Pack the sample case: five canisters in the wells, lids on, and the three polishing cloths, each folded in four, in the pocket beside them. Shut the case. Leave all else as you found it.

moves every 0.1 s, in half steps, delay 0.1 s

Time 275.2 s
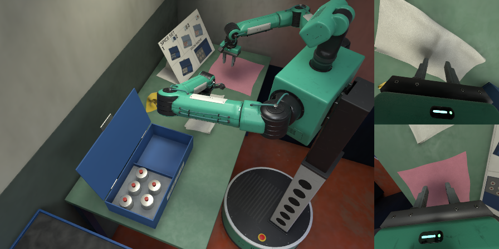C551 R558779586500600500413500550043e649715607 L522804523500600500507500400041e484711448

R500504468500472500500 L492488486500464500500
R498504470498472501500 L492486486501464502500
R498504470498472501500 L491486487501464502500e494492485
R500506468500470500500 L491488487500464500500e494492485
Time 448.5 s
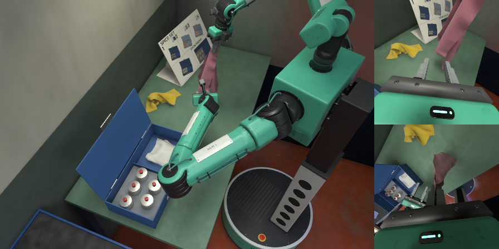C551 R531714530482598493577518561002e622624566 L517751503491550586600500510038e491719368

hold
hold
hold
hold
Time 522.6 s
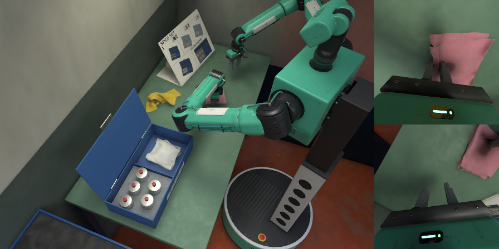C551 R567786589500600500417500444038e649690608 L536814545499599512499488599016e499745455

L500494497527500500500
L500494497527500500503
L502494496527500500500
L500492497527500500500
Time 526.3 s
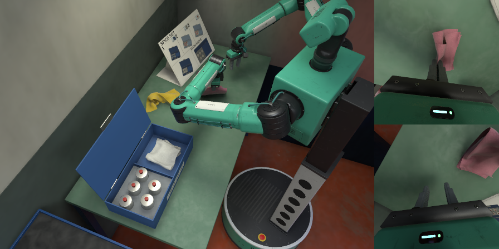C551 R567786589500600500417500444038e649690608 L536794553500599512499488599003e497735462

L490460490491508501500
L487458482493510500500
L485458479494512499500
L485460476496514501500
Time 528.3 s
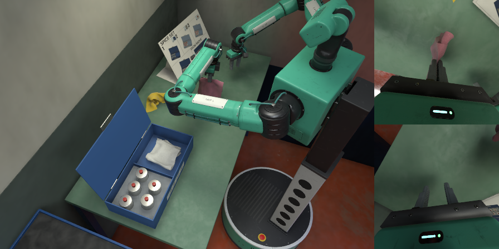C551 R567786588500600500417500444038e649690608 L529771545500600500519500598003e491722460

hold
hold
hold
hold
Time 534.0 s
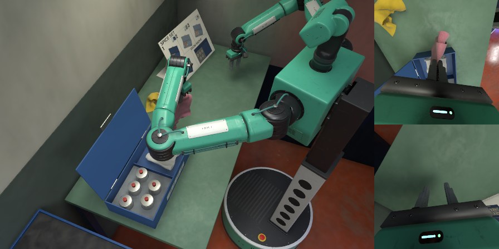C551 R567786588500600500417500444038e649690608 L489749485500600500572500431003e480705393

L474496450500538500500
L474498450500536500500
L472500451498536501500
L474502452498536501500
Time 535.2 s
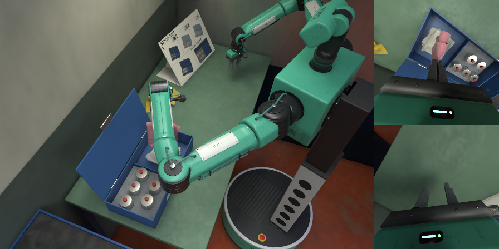C551 R567786588500600500417500444038e649690608 L472755454500600500498500400003e492703363

L479518453500534500500
L484516460500530500500
L486514466498526501500
L491508477498518501500
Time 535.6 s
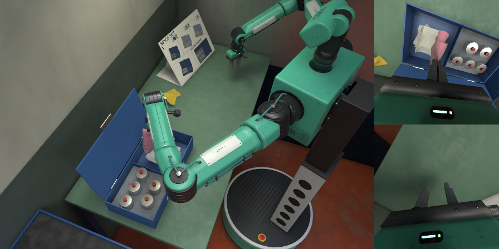C551 R567786588500600500417500444038e649690608 L467759445500600500476500403003e497703356

L494504485500510500500
L500500493500506500500
hold
hold
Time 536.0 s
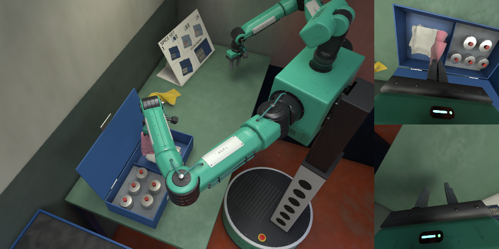C551 R567786588500600500417500444038e649690608 L465761440500600499464499407003e498702354

hold
hold
hold
L504496502
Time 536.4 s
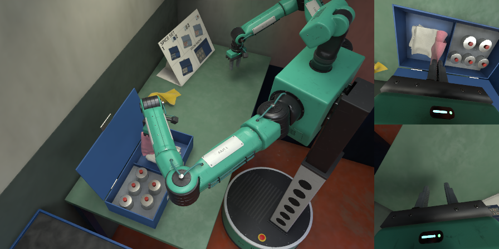C551 R567786588500600500417500444038e649690608 L465761440500600499464499407003e498702354

hold
hold
hold
hold
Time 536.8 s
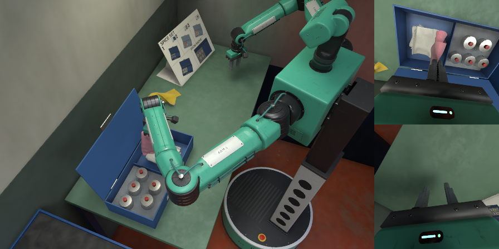C551 R567786588500600500417500444038e649690608 L465761440500600499464499407003e498702354

L502504496
L500512493
L498518487
L497524485
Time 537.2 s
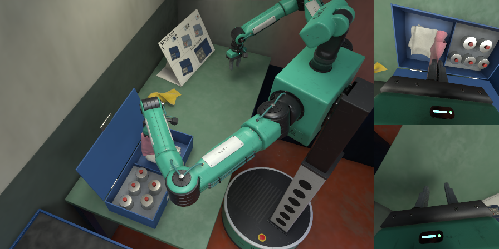C551 R567786588500600500417500444038e649690608 L465762440500600499464499407003e498702353

L496526483
L496526483
L498526487
L501524494
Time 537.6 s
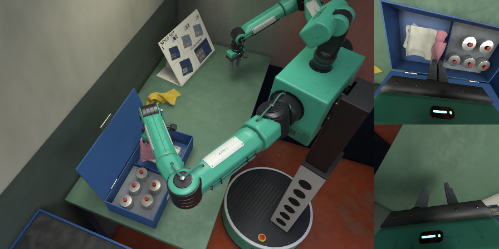C551 R567786588500600500417500444038e649690608 L464769436500600499464499407003e500703352

L506522508498500501500
L508518519497500502500
L512516524495500503500e480506527
L513516525495500503500e479508529
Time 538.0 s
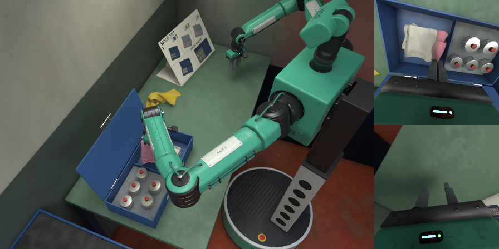C551 R567786588500600500417500444038e649690608 L464774438499600498464498407003e498704353

L513516525495500503500e479510529
L513518525496500501500
L513518525496502501500
L513522525
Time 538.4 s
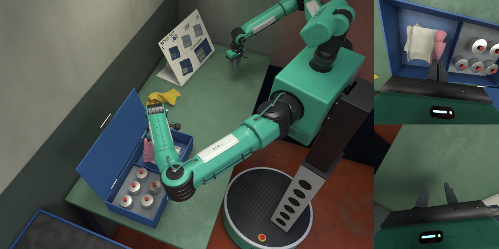C551 R567786588500600500417500444038e649690608 L466778444498600494464493407003e495706359

L513524525497500502500
L513526525
L513526525498500501500
L513526525
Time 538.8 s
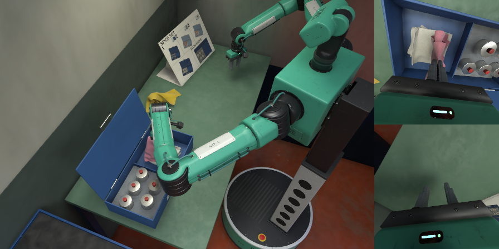C551 R567786588500600500417500444038e649690608 L468784449497600492464491407003e491709365

L514526527498500501500
L513526525
L512526524
L511526522
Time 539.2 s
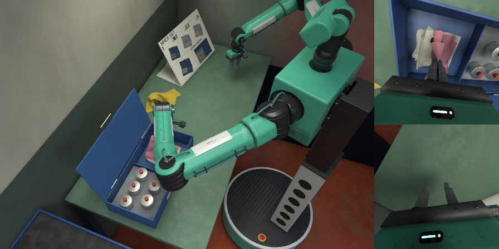C551 R567786588500600500417500444038e649690608 L471790455496599490464490407003e488713371

L509528520503500500500
L508528519
L510528517
L510528517502500499500
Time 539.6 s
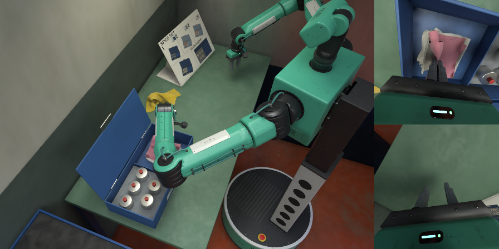C551 R567786588500600500417500444038e649690608 L473797460496600492464491407003e487716376

L510526517504500499500
L509524516504500499500
L509518513
L506514513503500498500
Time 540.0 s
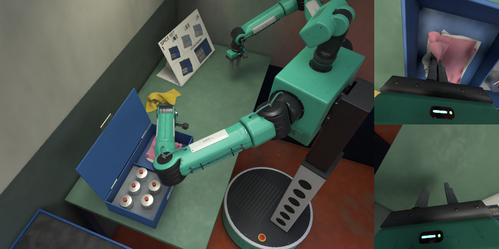C551 R567786588500600500417500444038e649690608 L474803464497600494464493407003e486719379

L506512513
L507512510503500500500e495500513
L506510508503502500500e495498511
L505504507e499506508
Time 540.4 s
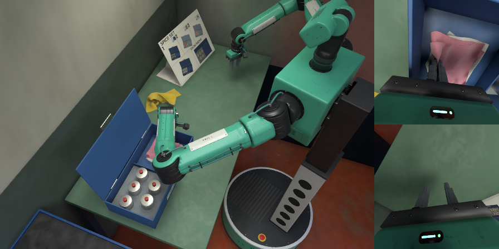C551 R567786588500600500417500444038e649690608 L475806466498600496464495407003e486720381

L504502502502500499500e500504503
Le500502503
hold
hold
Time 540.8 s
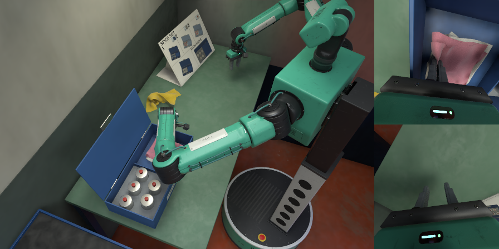C551 R567786588500600500417500444038e649690608 L475807467499600497464496407003e486721382

L503498500500500500519
hold
L502496499
L500496497
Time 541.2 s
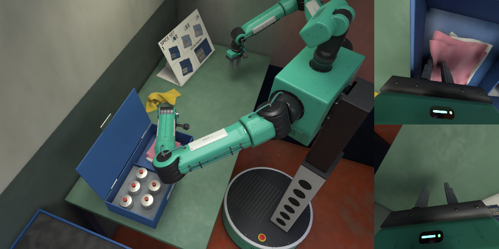C551 R567786588500600500417500444038e649690608 L475807467499600497464496407022e486721382

hold
L500498497
L500496497503500500500
hold
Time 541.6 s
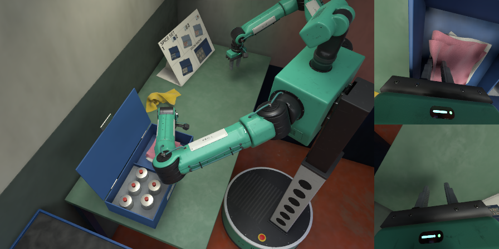C551 R567786588500600500417500444038e649690608 L475807467499600497464497407022e486721381

L502496496
L502496496
L500492497502500499500
L500484497
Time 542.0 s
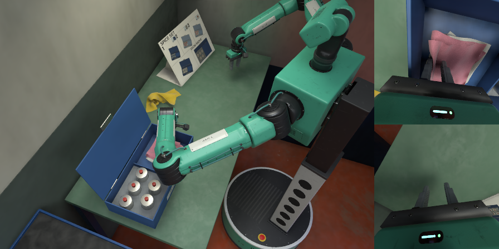C551 R567786588500600500417500444038e649690608 L475806466499600498464497407022e486720380

L500476497
L502470499
L503466500502500499500
L501462502502498499500
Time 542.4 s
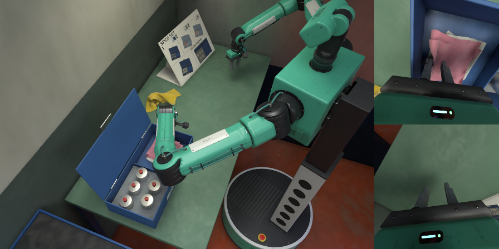C551 R567786588500600500417500444038e649690608 L475801466499600499464499407022e486719379

L501458502502494499500
L499450506500490500500
L500442510500486500500
L501438512500484500500
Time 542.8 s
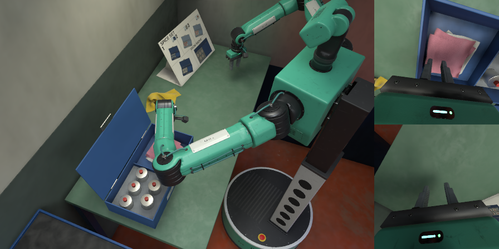C551 R567786588500600500417500444038e649690608 L475793466500600500468500405022e486716377

L501438512500484500500
L501452509500488500500
L502466506500492500500
L501482502
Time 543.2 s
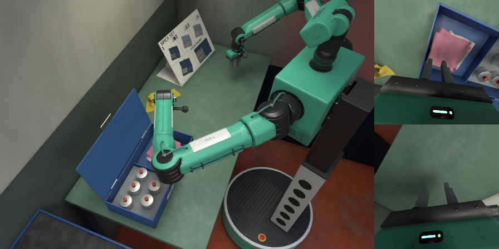C551 R567786588500600500417500444038e649690608 L475781469500600500479500402022e486713377

L502492499500498500500
hold
hold
L503500508500496500516
L503500518500490500500
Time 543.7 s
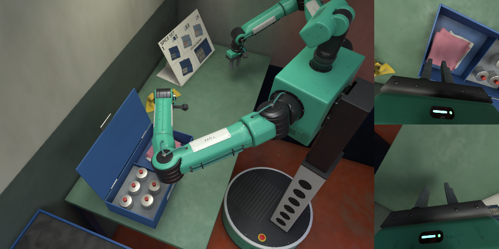C551 R567786588500600500417500444038e649690608 L474778469500600500481500402022e485712378

L504498534500480500500
L505498545501472502500
L505498553500468503500
L507498554498468501500e483504559
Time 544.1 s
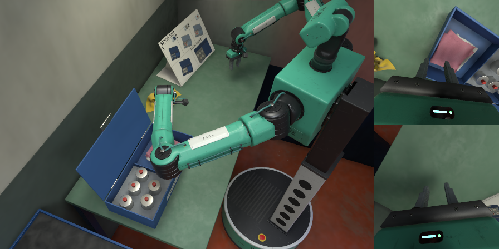C551 R567786588500600500417500444038e649690608 L475779476500600500495500400038e483714384

L506498557500466500500e486506559
L505498555501466502500
L507498554501468502500
L507498554500468500500
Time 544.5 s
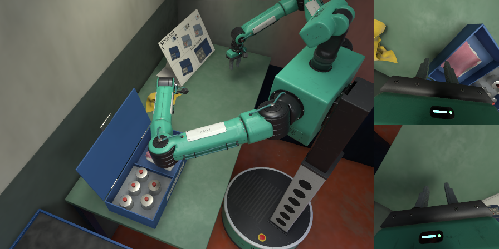C551 R567786588500600500417500444038e649690608 L476779487500600499517500401038e481716396

L507498554500466500500
L505498555501466502500
L504498554501468502500
L505498553501468502500
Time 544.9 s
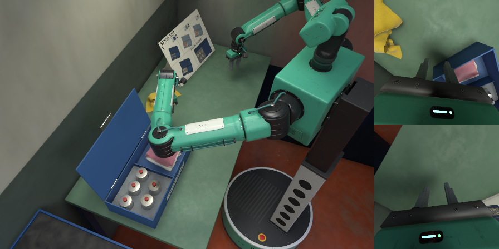C551 R567786588500600500417500444038e649690608 L477779501500600499544500410038e479718408

L505504553500468500500
L504510551500468500500
L503516549501470502500
L502522548501472502500
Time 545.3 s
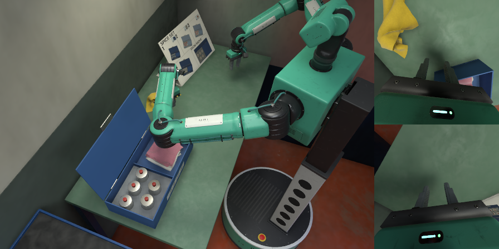C551 R567786588500600500417500444038e649690608 L477780511500600499562499422038e480720420

L502526548501472502500
L502526548501472502500
L501526546501472502500
L499524547500472500500
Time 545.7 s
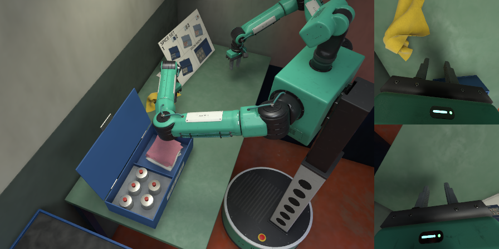C551 R567786588500600500417500444038e649690608 L477786524500600499580500440038e482724431

L501524546500472500500
L501524546501472502500
L502526545501472502500
L502526540501476502500
